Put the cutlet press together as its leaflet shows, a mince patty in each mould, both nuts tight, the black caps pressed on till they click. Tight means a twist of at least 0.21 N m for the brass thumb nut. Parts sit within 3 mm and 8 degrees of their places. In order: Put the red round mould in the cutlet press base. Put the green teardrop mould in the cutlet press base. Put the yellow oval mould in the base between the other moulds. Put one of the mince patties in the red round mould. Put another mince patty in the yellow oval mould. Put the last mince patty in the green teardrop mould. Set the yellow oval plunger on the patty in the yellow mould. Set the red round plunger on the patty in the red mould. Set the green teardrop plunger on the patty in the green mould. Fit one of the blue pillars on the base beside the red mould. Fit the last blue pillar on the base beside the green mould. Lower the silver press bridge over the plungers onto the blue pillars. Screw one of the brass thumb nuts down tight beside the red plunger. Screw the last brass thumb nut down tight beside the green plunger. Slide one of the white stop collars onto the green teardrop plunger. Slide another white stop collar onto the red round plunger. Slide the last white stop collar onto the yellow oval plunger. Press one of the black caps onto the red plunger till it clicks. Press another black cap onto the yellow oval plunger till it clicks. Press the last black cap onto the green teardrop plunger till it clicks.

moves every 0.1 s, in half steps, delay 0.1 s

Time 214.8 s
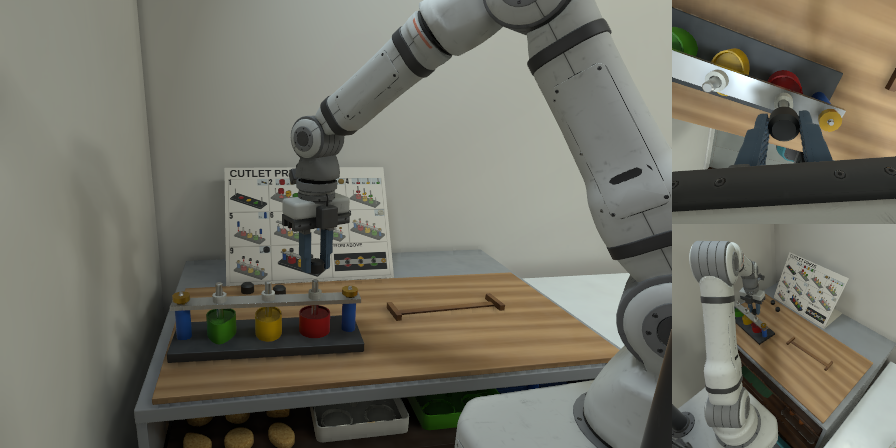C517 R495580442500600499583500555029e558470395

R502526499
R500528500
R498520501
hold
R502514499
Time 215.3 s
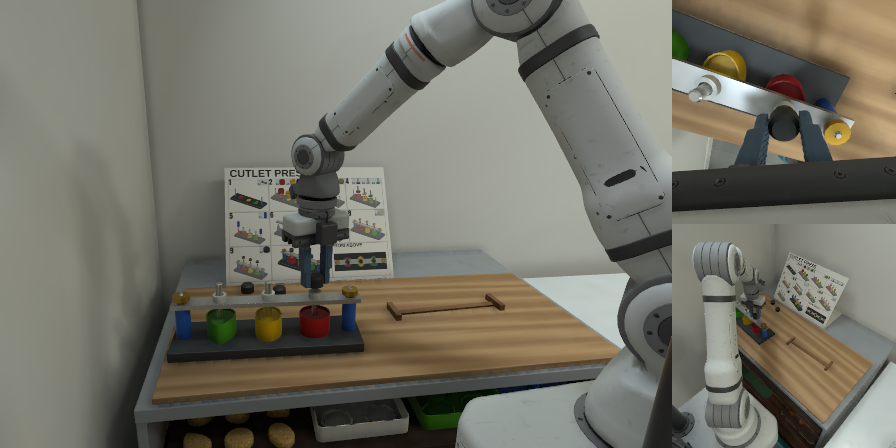C517 R495586442500600500583500555029e555471397

hold
R502512499
R500500500
R500490500
R502488499
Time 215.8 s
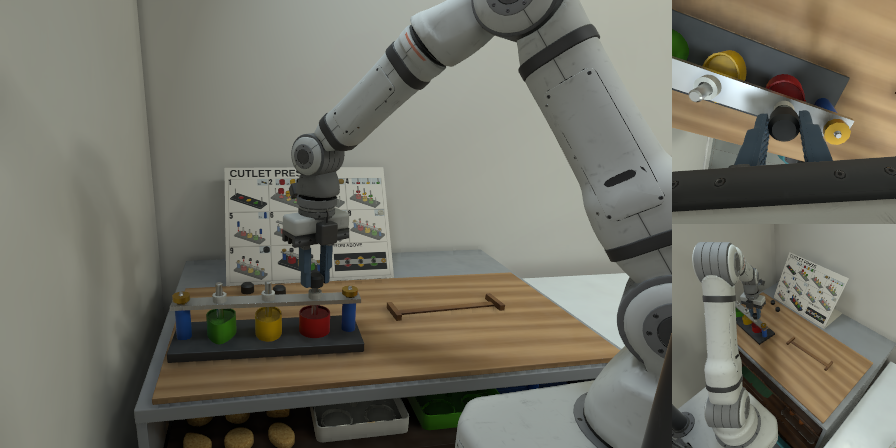C517 R495585442500600500583500555029e556471396

R502490499
hold
hold
hold
R500504500
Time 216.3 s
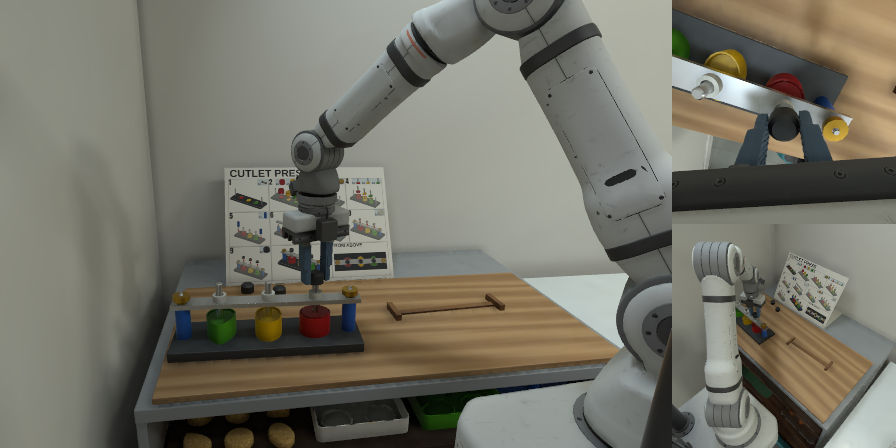C517 R495584442500600500583500555029e556471396

R500510500500500500513
R500510500
hold
hold
hold
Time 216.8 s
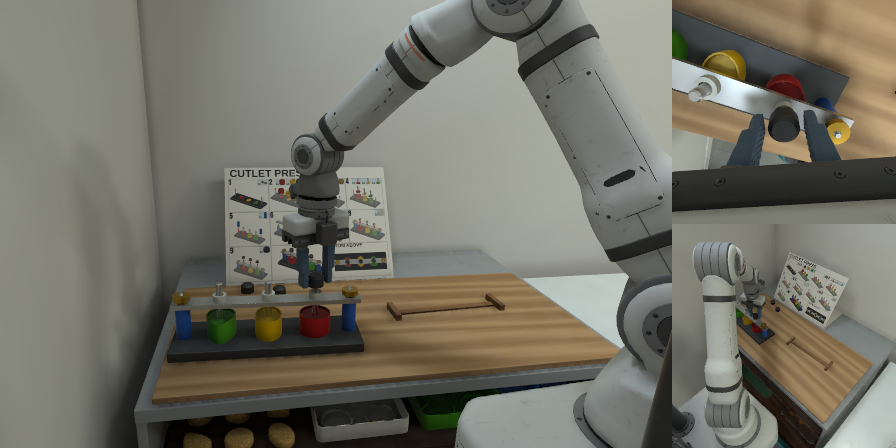C517 R495586442500600500583500555042e556471397

hold
R500496500
R500478500
R498458501
R494436515
R486430534500500500504
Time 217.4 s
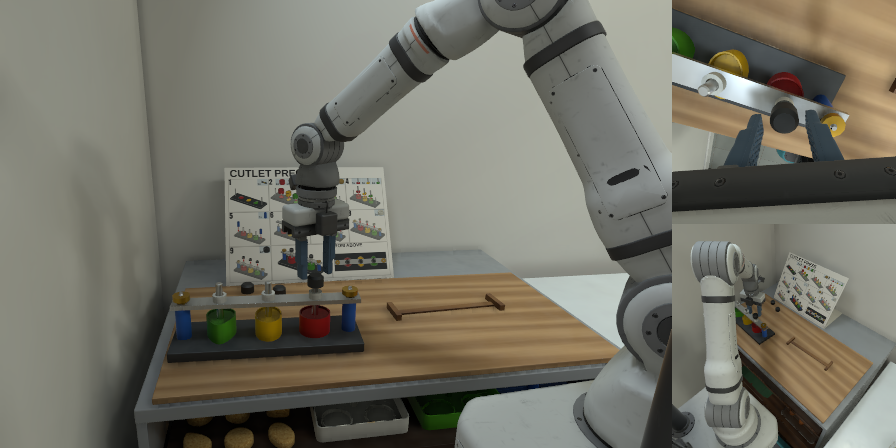C517 R495580442500600500583500555042e557470395

R469468567
R454520594500502500500
R450558608500504500500
R451566607
R455570601501502502500
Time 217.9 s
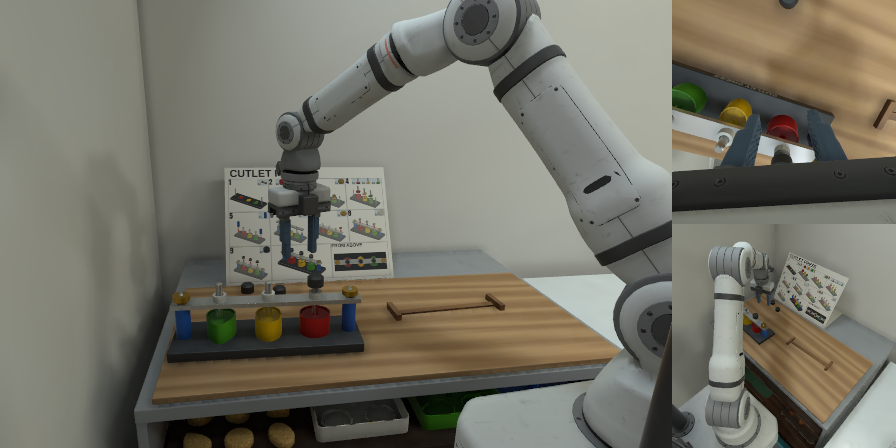C517 R485580463500600499584500554046e551478405

R452574598501502502500
R456576593500504500500
R462572581
R473562559503502500500
R483548536
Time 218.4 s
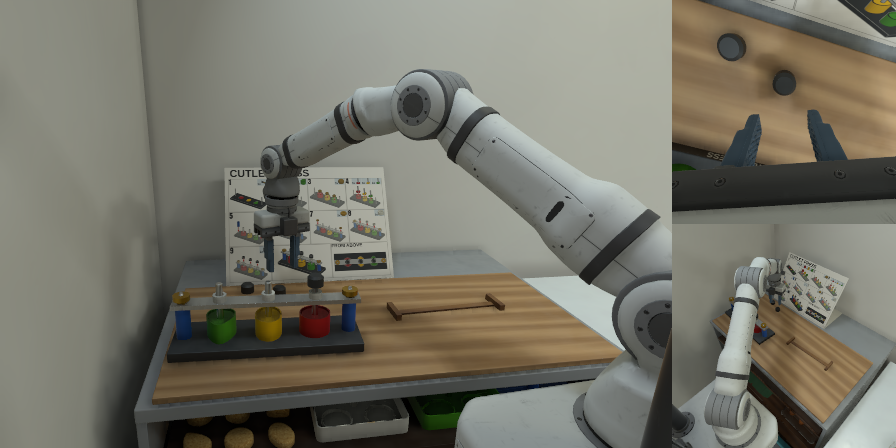C517 R474598486501600499585500552046e537504424

R494526515
R498508504
hold
hold
R500522500
R500544500
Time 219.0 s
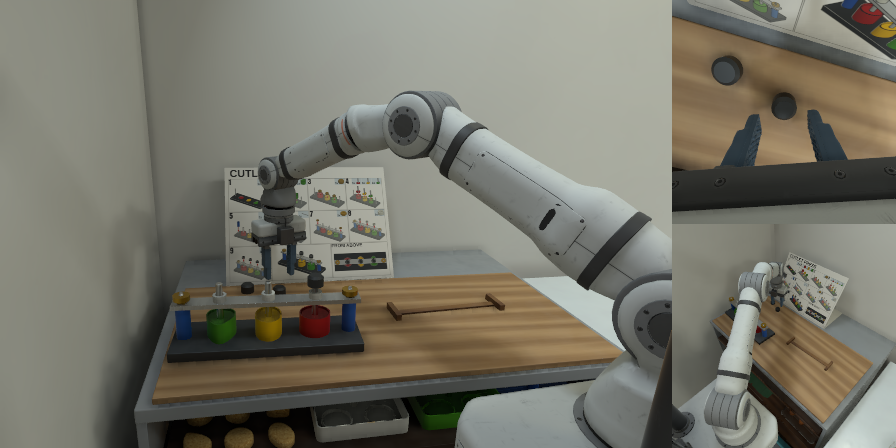C517 R473603489500600500585500552046e535511427

R500552500
R500542500500500500473
R500526497
hold
R500500500
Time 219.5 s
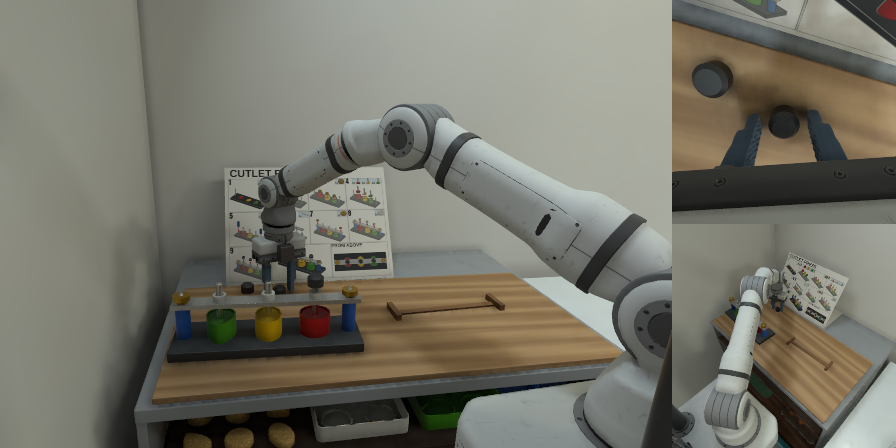C517 R473614489500600500585500552045e533516429

hold
hold
hold
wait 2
R500482497
R501460492
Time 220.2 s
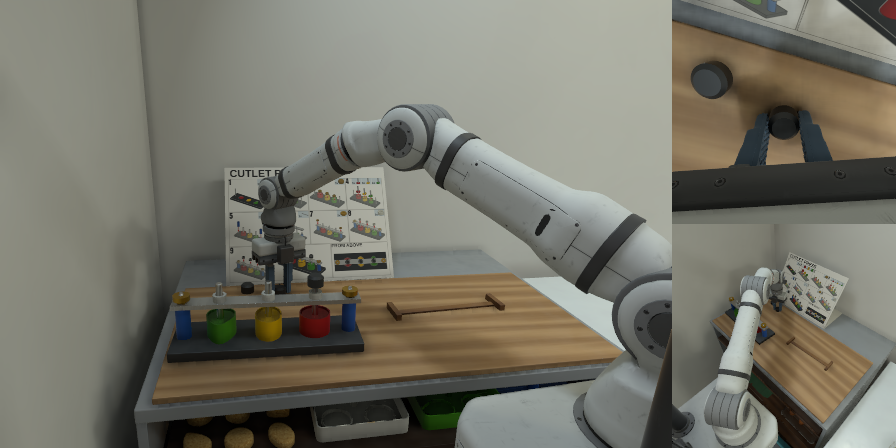C517 R473614489500600500585500552029e533516429

R500438467
R502430440
R503422419
R505418409
R503418404
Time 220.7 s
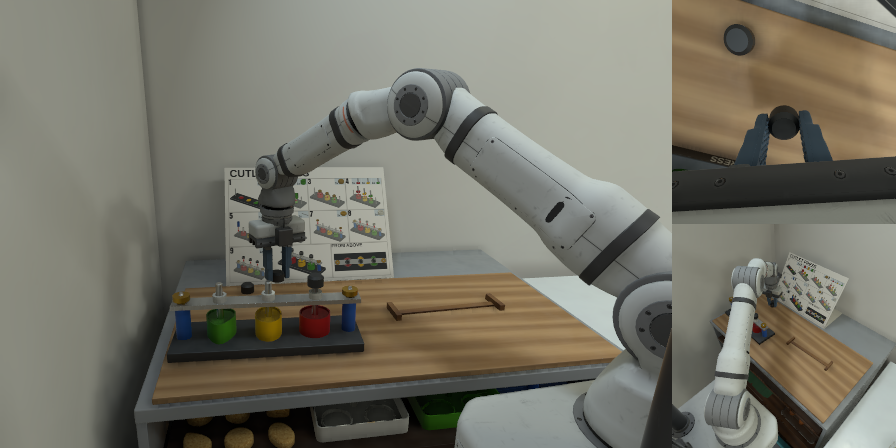C517 R473597476500600500585500552029e538497417

R502420402
R502420402
R503422404
R503430406
R503440414
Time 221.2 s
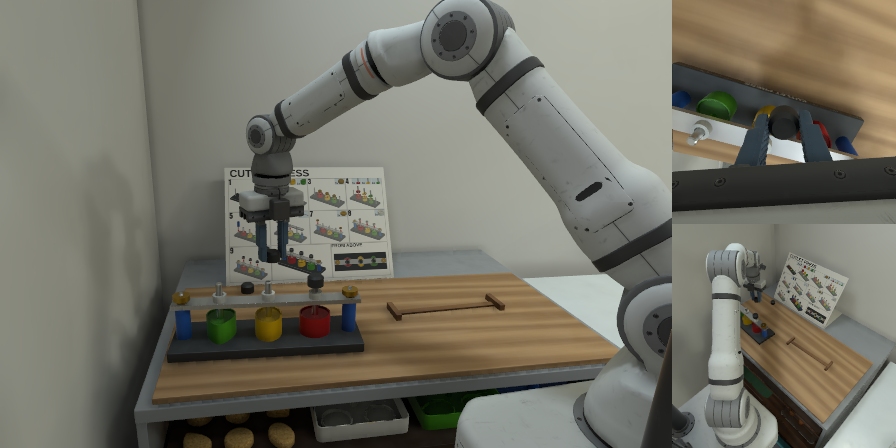C517 R474578453500600501585500552029e544482403

R501462433
R501484456
R501498479
hold
hold
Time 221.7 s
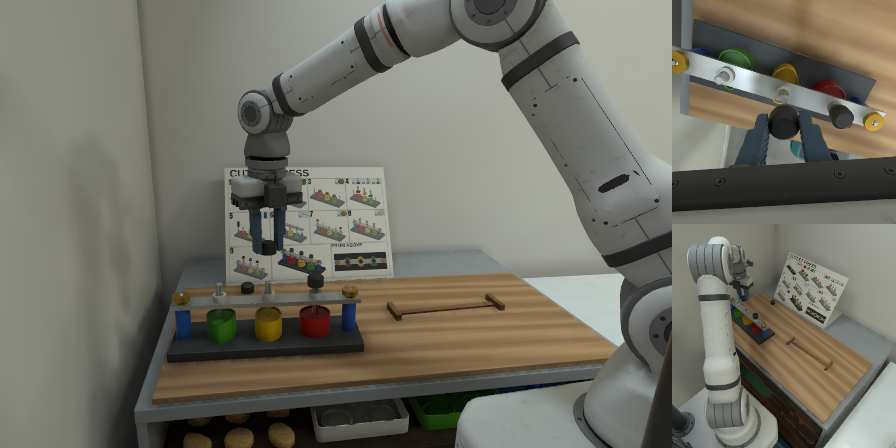C517 R474569438500600500585500552029e549474394

R498500501
hold
hold
R500522500
R500546500
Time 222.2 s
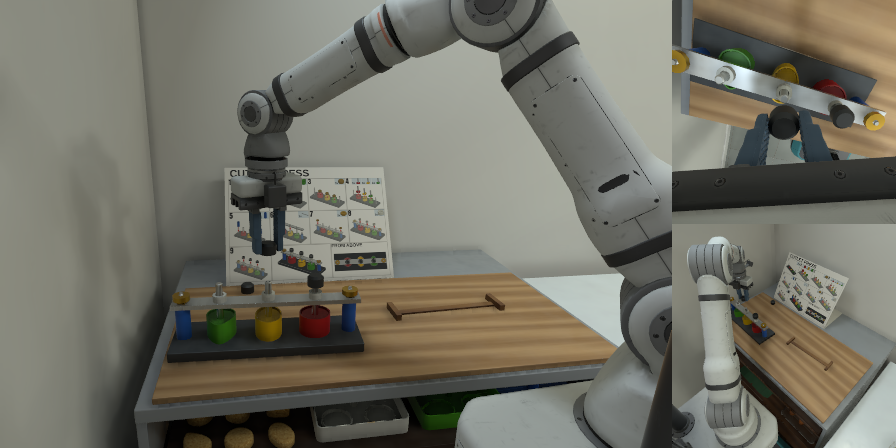C517 R474571438500600500585500552029e548475394

R498560501
R498558501
R500544500
R500530500
R500528500
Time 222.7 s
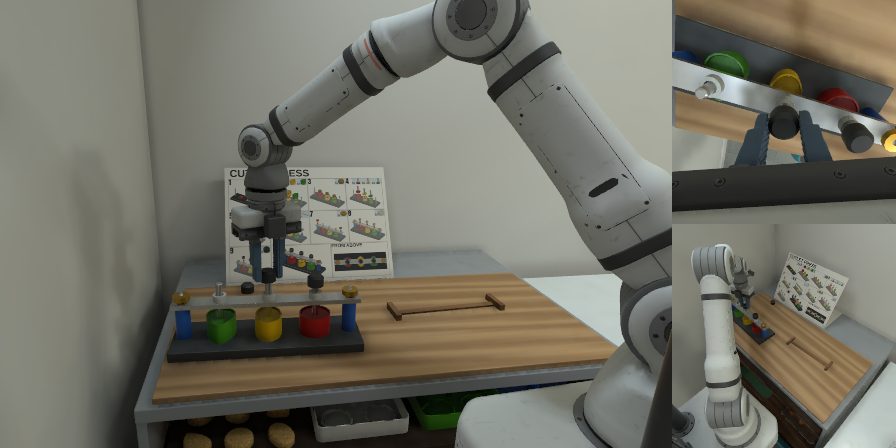C517 R474583438500600500585500552029e544478396

R500530500
R500520500
R500516500498500501500
hold
hold
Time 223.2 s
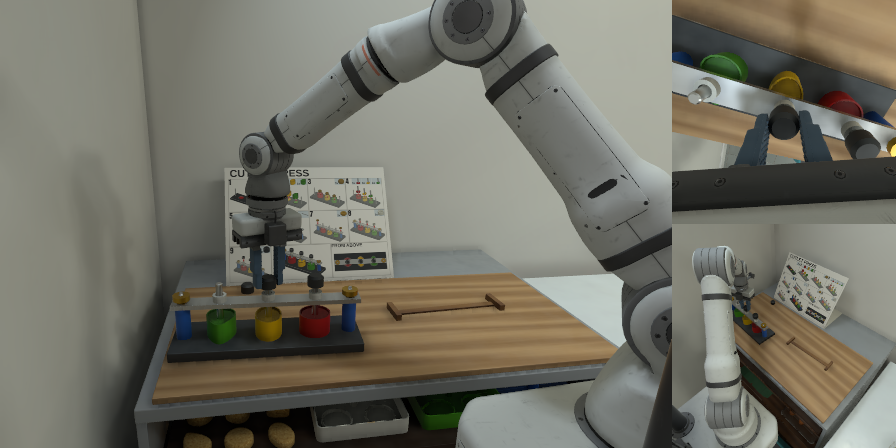C517 R474586438500600500585500552029e543479397

R499502498
R499490498
R500488500
hold
hold
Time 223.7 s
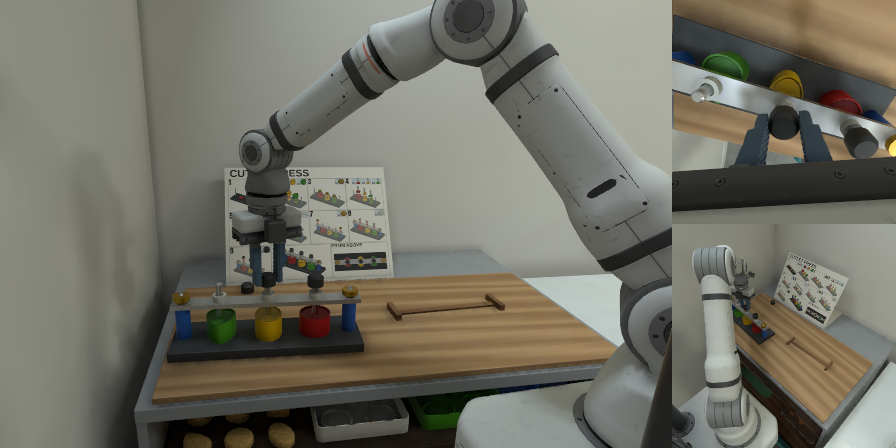C517 R474584438500600499585500552029e544479397

R500498500
hold
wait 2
R500498500
hold
hold
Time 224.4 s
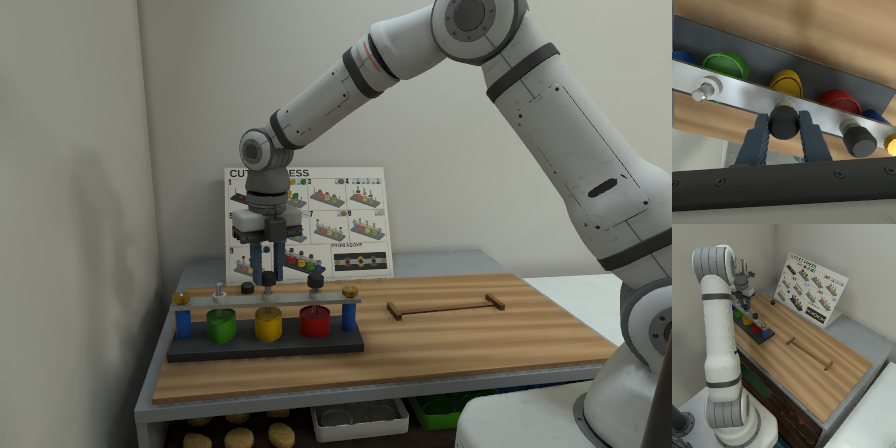C517 R474584438500600499585501552029e544478397

hold
R500506497
R500510497500500500513
R500510500
hold
hold
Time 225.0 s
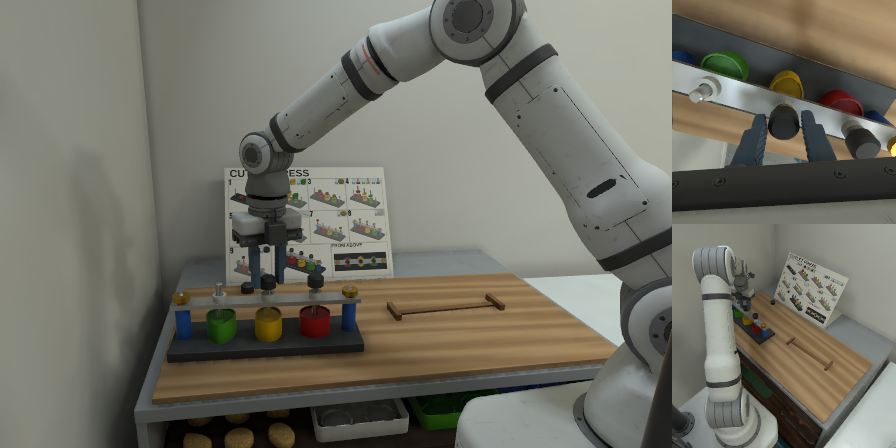C517 R474585438500600500585500552038e544479397

R500496500
R502480499
R500458500
R497432510
R491418525503500500504
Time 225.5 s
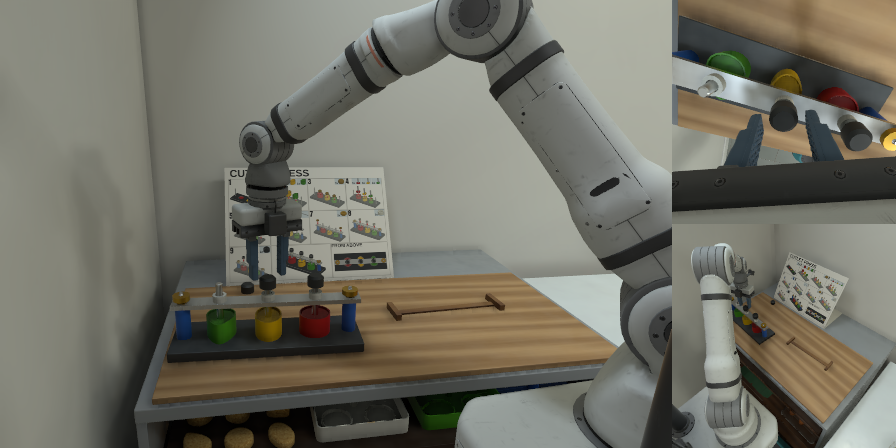C517 R474579438500600500585501552042e545478396

R478442560
R464478594504500502500
R458518615505500503500
R458540615505500503500
R461552609505500503500
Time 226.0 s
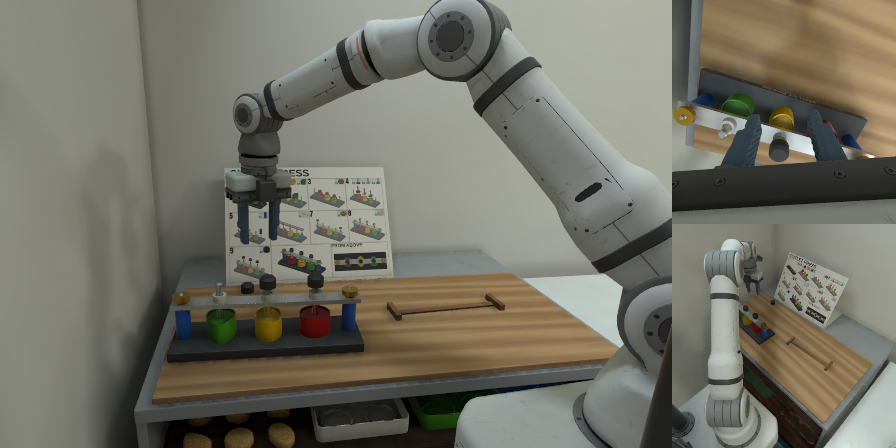C517 R466572459498600503585500552046e542483404

R459562606505500503500
R461570602508500504500
R464576597
R469580580505500503500
R477584564
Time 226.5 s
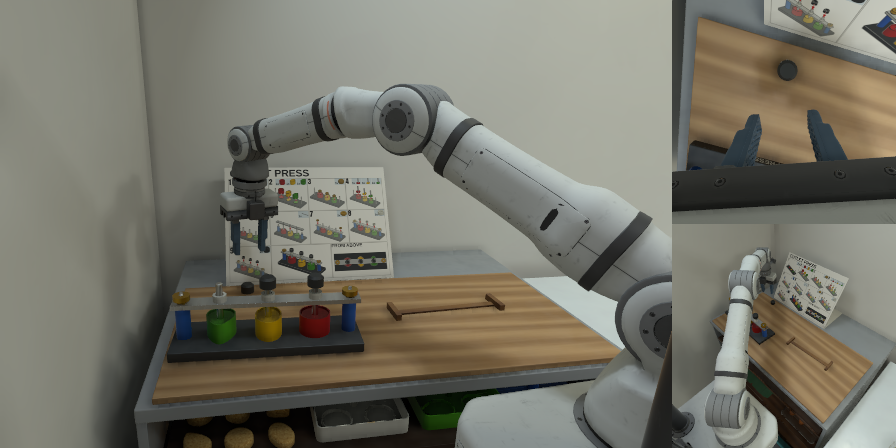C517 R457589485496600507585500552046e530509420

R486572537504500502500
R494554515
R497528502
hold
hold
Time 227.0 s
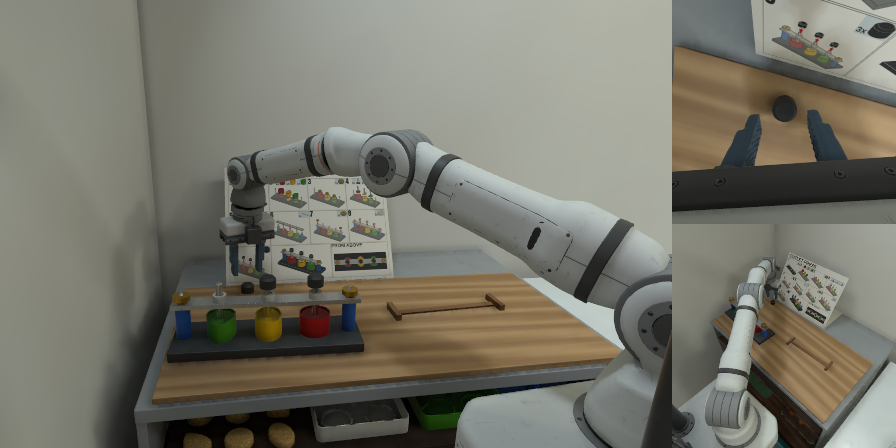C517 R454603492495599509585500552046e526526427

hold
R500522500
R500544500
R500554500
R500542500500500500473
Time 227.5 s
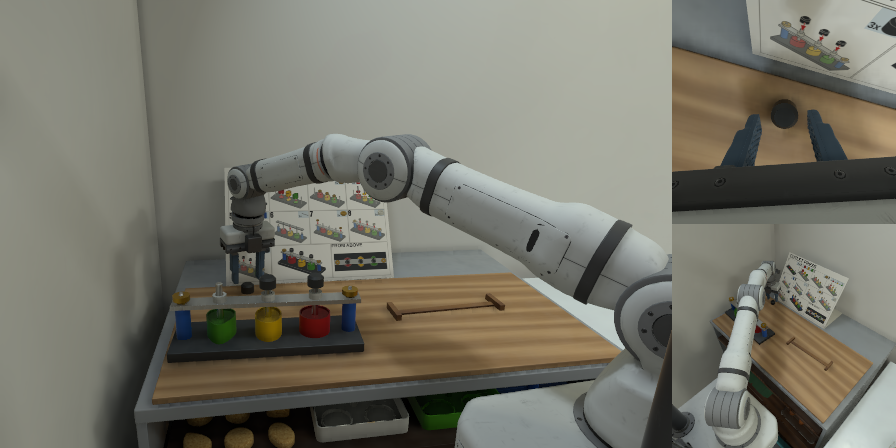C517 R454609492495599509585500552046e526528427

R502524499
R500510500
hold
hold
hold
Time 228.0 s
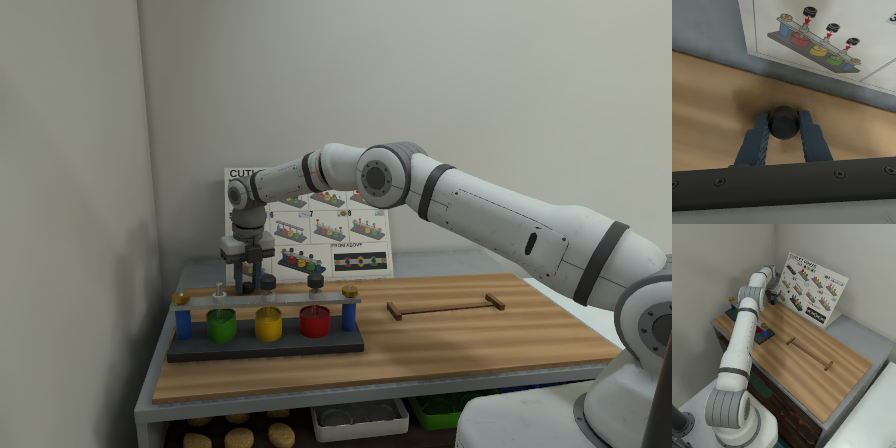C517 R454613492495599509585500552029e525531427

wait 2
R500480497
R500458487
R499436460
R500426432
R500420409
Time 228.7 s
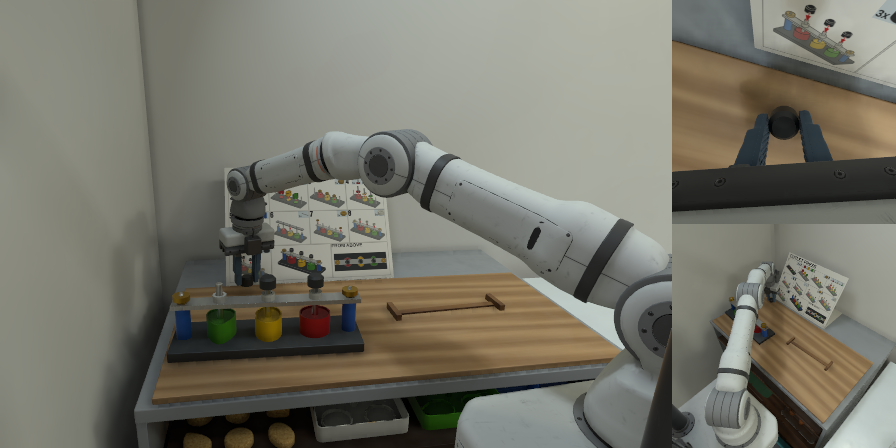C517 R454604486495599509585500552029e527518422

R499418399
R499420394
R499420394
R499422394
R497424393
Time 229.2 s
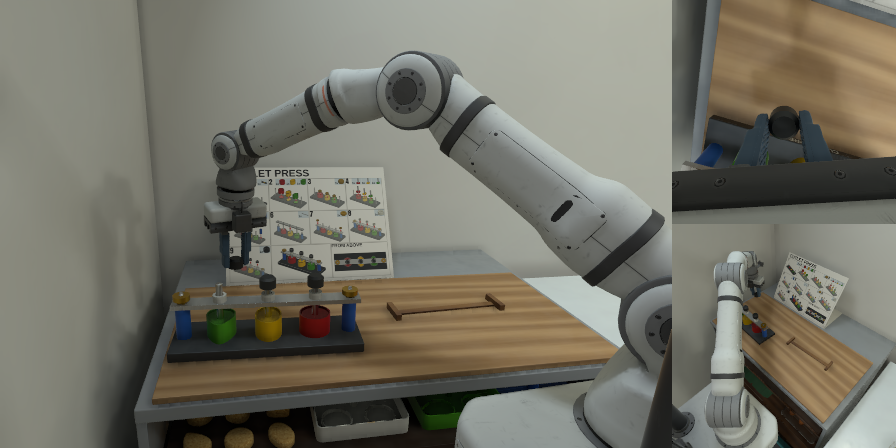C517 R453585463495599509585500552029e531497409

R499430394
R499440404
R499462427498500501500
R497486451
R499498476
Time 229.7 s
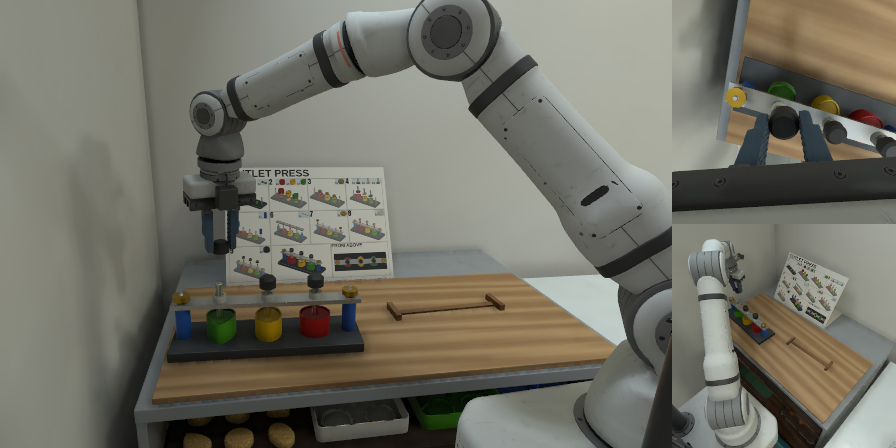C517 R453569438494599509585500552029e537483394

hold
hold
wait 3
R500500500
R500502500
hold
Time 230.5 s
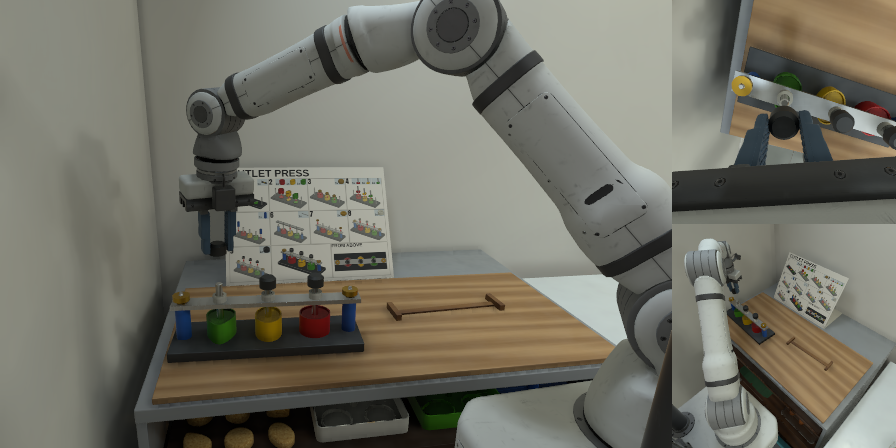C517 R453569435494599509585500552029e538482392

R500500500
hold
hold
R500522500
R498546501
R500560503
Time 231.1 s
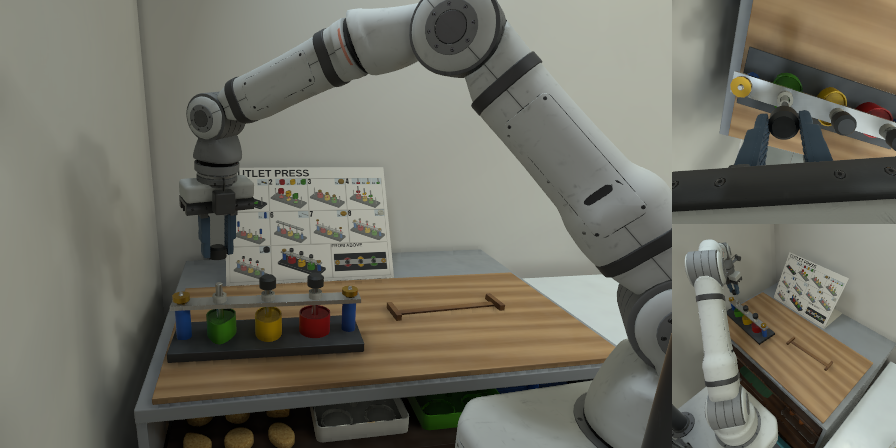C517 R453572435494599509585500552029e537482393

R500558503502500499500
R500544500
R499530498
R500526500
R501528502
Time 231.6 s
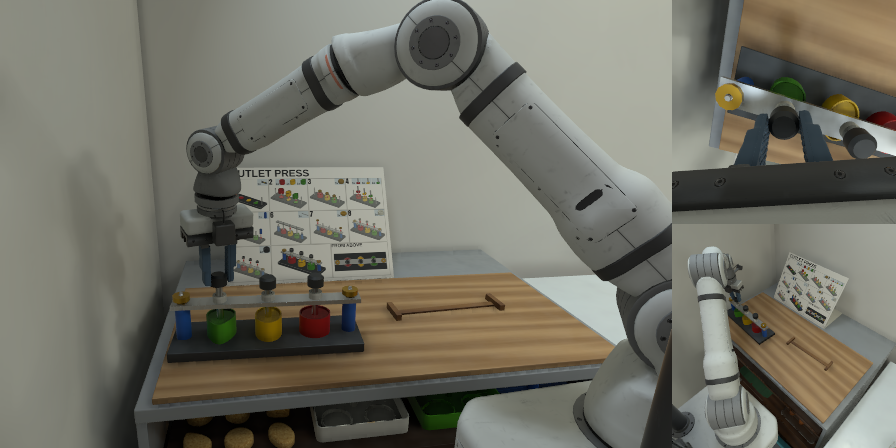C517 R453585435495599509585500552029e533487394

R500520500
hold
R500516500
hold
R500514500
R500502500
R500490500
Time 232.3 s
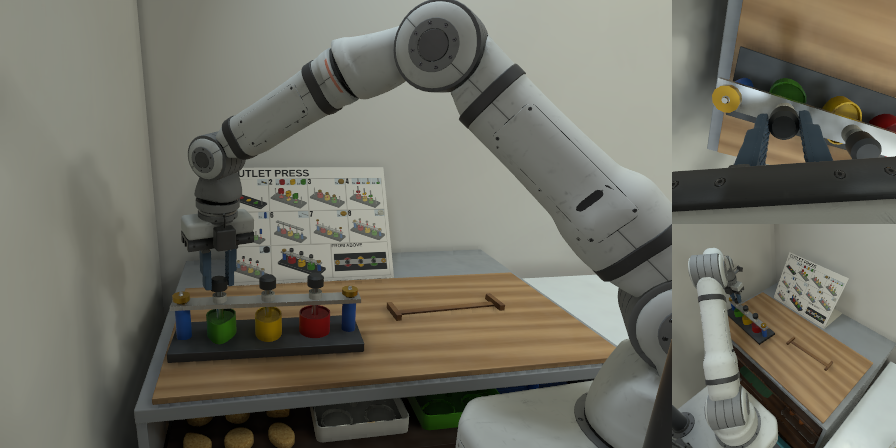C517 R453585435494599510585500552029e533487394

R500488500
hold
hold
R500498500
hold
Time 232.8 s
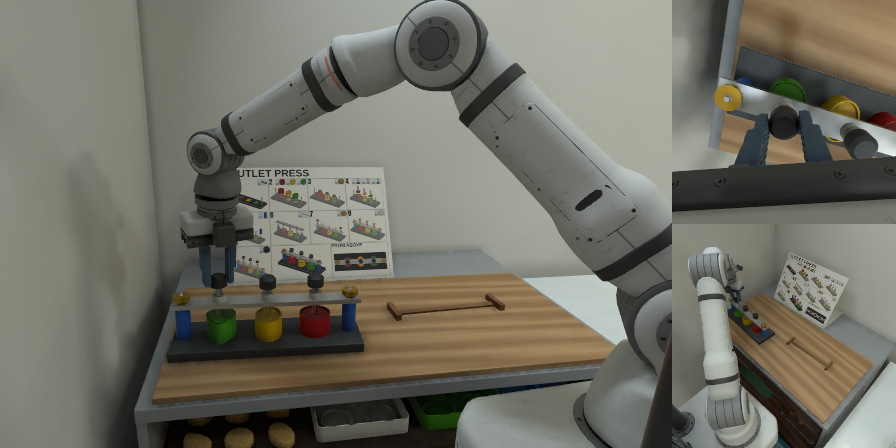C517 R452584435495599509585500552029e533486394

hold
hold
R502498499
hold
hold
hold
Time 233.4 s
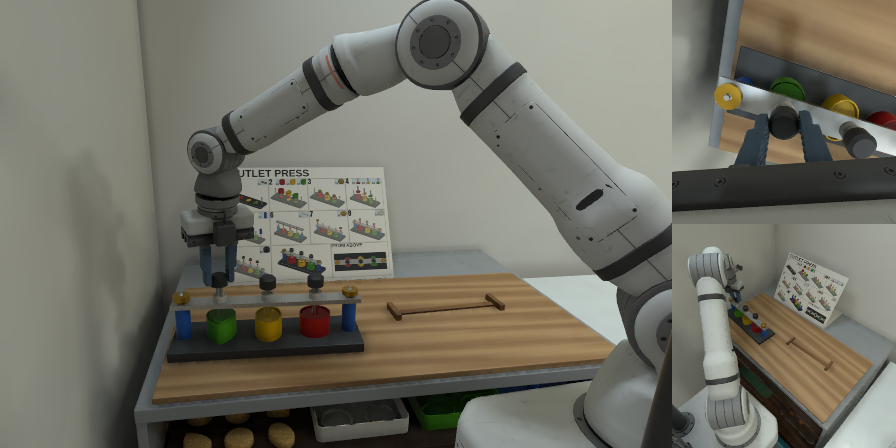C517 R453583435495599509585500552029e534486394

hold
R500506500
R500510500500500500513
R500510500
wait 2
R500496500
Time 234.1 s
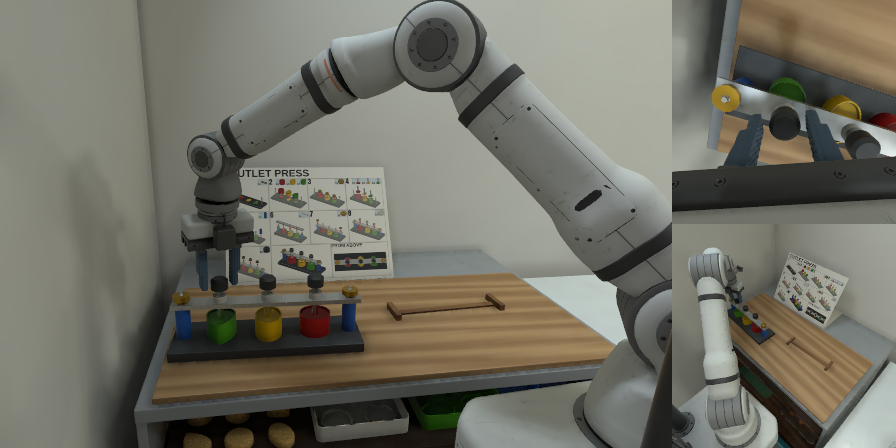C517 R453585435495599509585500552042e533487394

R500478500
R502456499
R509428493497500500500
R519408485496500498528
R544404468495500497500
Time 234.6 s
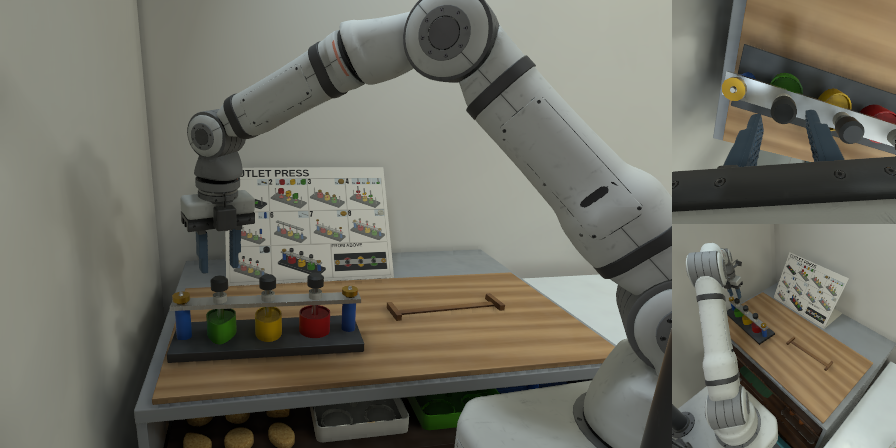C517 R454574434495600508585500552042e536484393

R567414450493500495500
R583434440491500495500
R583454440491500495500
R566480451492500493500
R543498467493500495500
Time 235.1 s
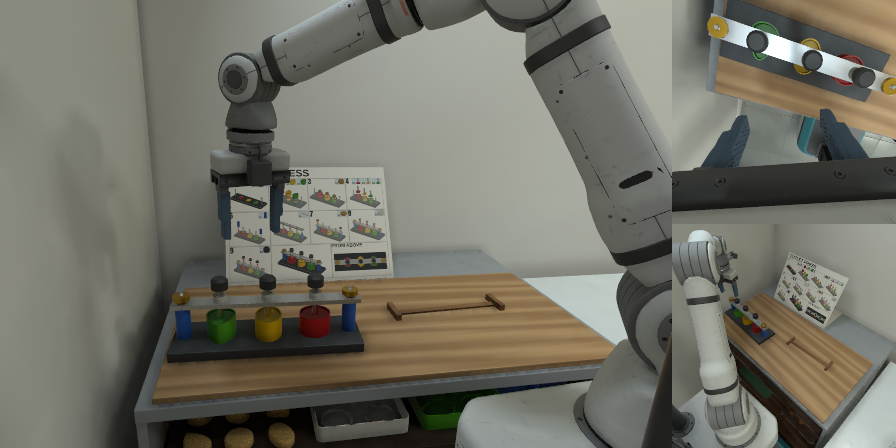C517 R471556421499600502585500552070e552469385

R520506484
R508504497
hold
hold
hold
hold
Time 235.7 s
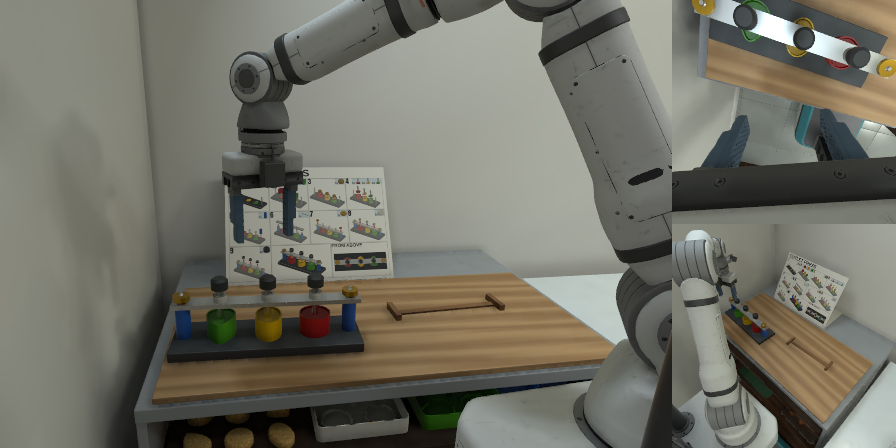C517 R475557418500600500585500552070e557467383

R500502500
hold
hold
hold
hold
hold
